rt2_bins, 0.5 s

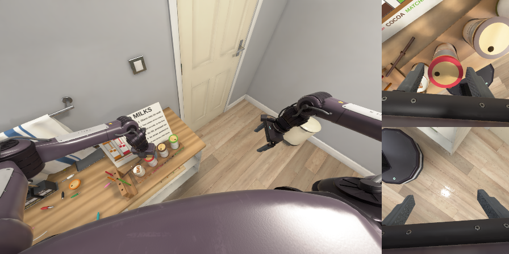R 387 -420 250, 9 25 -96, 94 -34 0, 110. L 452 174 131, -1 0 -100, -19 -98 0, 72. Base. Camera 127 -15 831, 57 -10 -82, -18 -98 0

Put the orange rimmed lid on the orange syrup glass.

0 128 128 128 128 128 128 0 127 132 146 129 128 131 87 128 128 128
